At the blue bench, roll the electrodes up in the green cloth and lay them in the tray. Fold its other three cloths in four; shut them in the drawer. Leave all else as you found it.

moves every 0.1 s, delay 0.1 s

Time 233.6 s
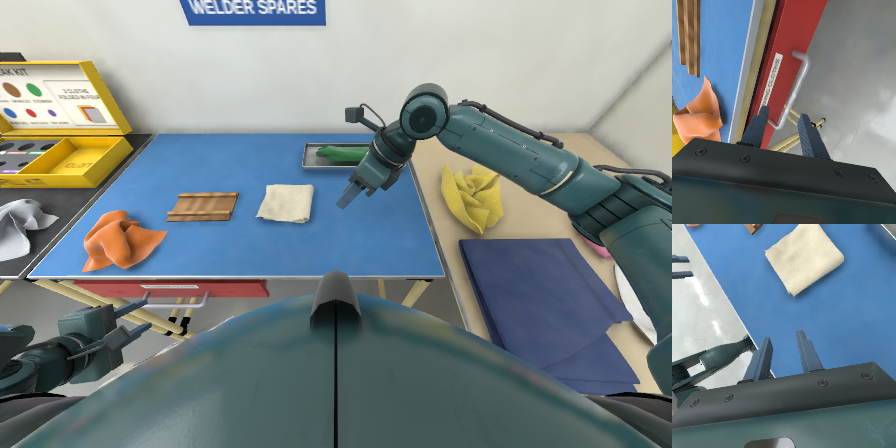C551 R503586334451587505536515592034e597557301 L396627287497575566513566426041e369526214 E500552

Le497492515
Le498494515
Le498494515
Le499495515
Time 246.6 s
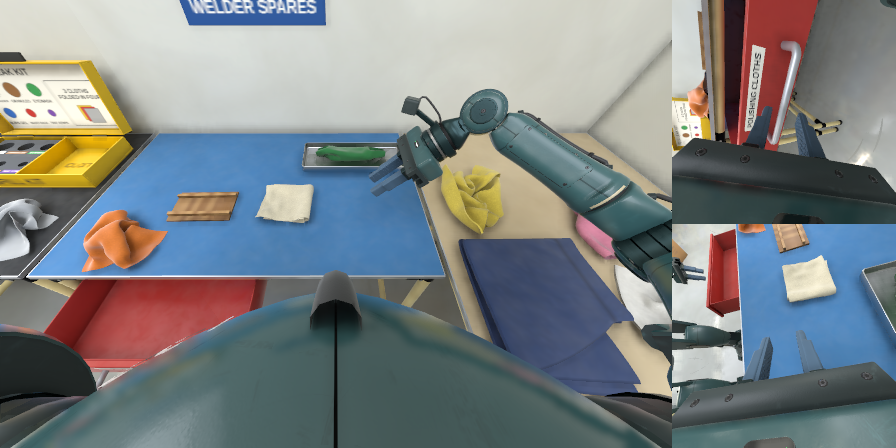C551 R519582341429571500500500600034e609562289 L394642249500550587500587450034e367553235 E500552

L502509517
L501506515
L500504512
L500502506
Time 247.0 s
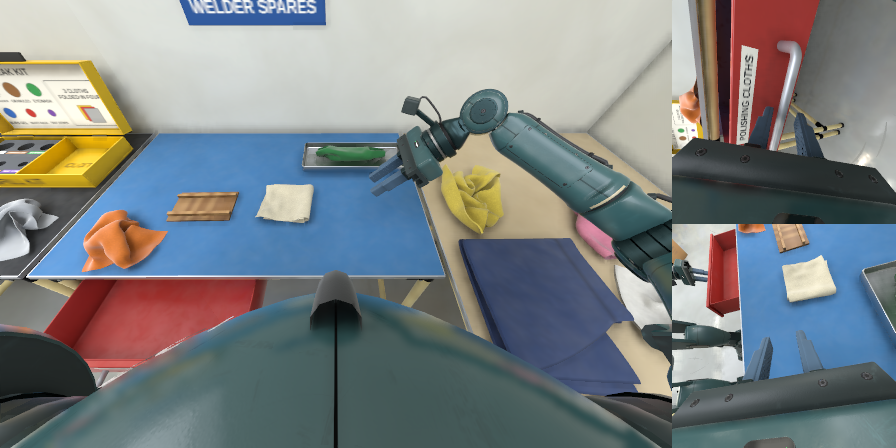C551 R519582341429571500500500600034e609562289 L395646256500550587500587450031e367555236 E500552

hold
L500500500
L500500500500500499485
hold
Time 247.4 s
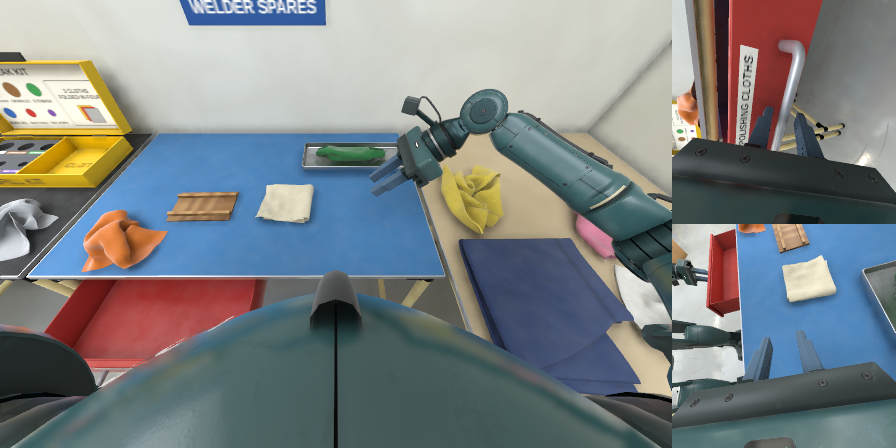C551 R519582341429571500500500600034e609562289 L395647257500550586500586450031e367555237 E500552

hold
hold
L500501500500500501484
hold
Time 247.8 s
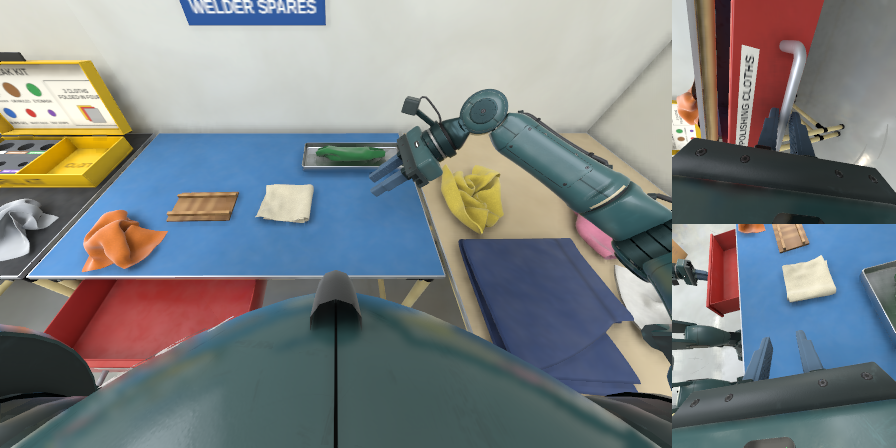C551 R519582341429571500500500600034e609562289 L394647258500549587500587450013e367555237 E500552

L500502498
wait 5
L500502497
L500502495
L500502492499500500500
L500502489
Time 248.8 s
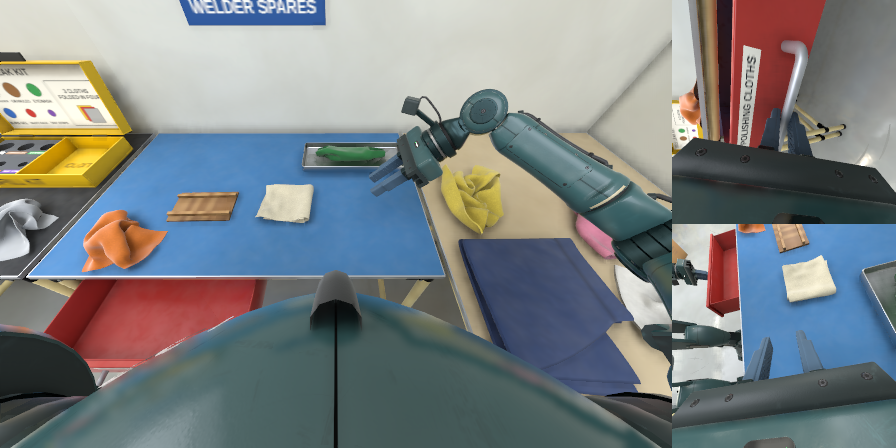C551 R519582341429571500500500600034e609562289 L394646258500549587500587451012e367555236 E500552

L500502486
L500502483
L500503480
L500503476
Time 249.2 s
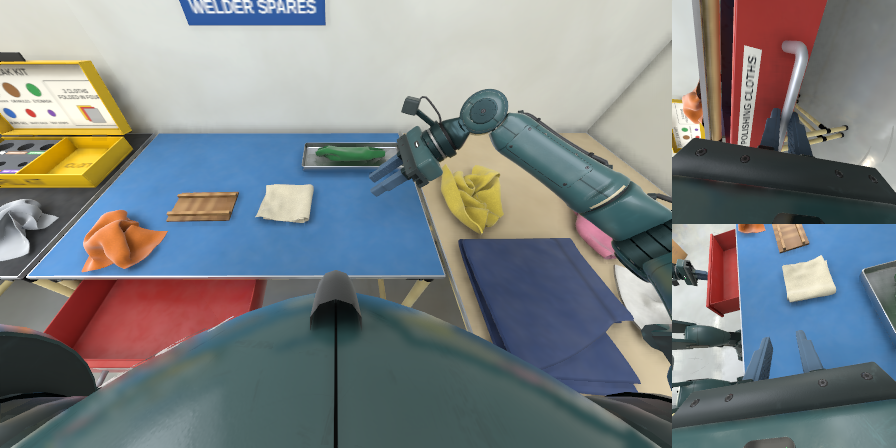C551 R519582341429571500500500600034e609562289 L394646258500547588500588453012e368556236 E500552

L500503474
L500504471
L500504470
L500506470
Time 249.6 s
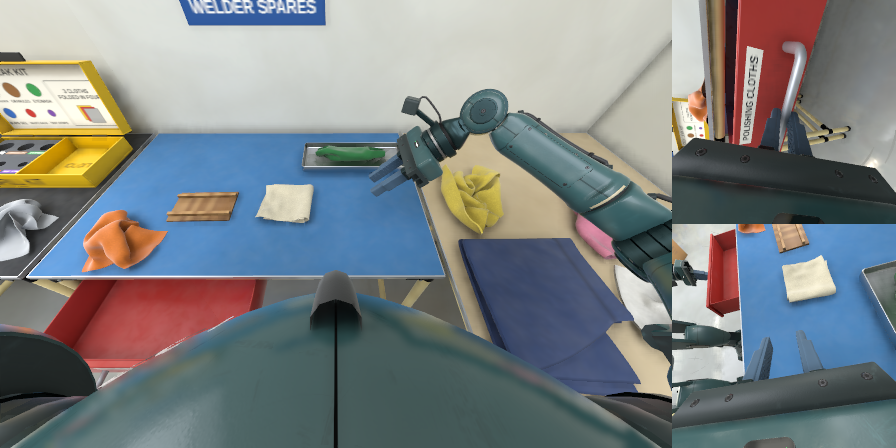C551 R519582341429571500500500600034e609562289 L394645256500545590500590455012e368557236 E500552

L500507469
L500508470
L500509470
L500511474
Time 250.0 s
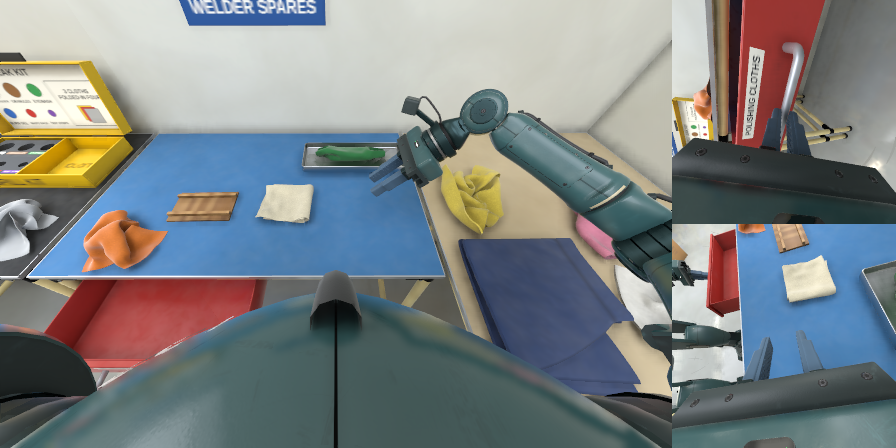C551 R519582341429571500500500600034e609562289 L394646250500547588499588453000e368558236 E500552

hold
hold
hold
hold
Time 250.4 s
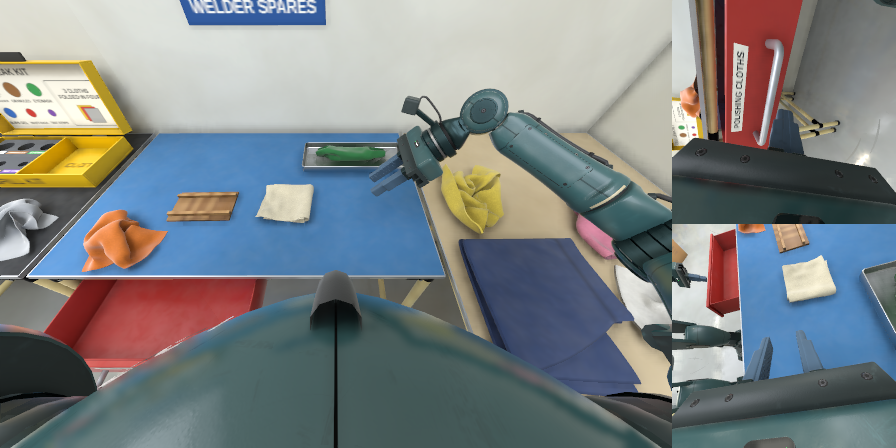C551 R519582341429571500500500600034e609562289 L394647247500550587500587450000e368559235 E500552

L498490500499500500510
L496478500497500500519
L494469500494500500500
L492464502493500500511
